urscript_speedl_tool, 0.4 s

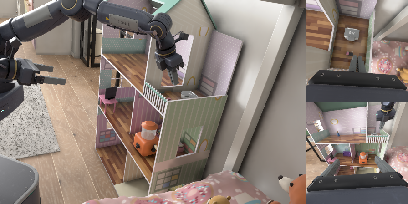R -290 353 815, 76 26 60, 62 0 -78, 110. L 136 334 877, 41 89 21, 51 -3 -86, 3. Camera 1161, 7 44 89, 99 -15 0

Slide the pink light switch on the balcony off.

speedl(in_tool([0.000, 0.000, 0.000, 0.00, 0.00, 0.00]), a=5) # right
rq_move(0) # right
speedl(in_tool([-0.139, -0.017, -0.112, 0.00, 0.00, 0.00]), a=5) # left
rq_move(88) # left
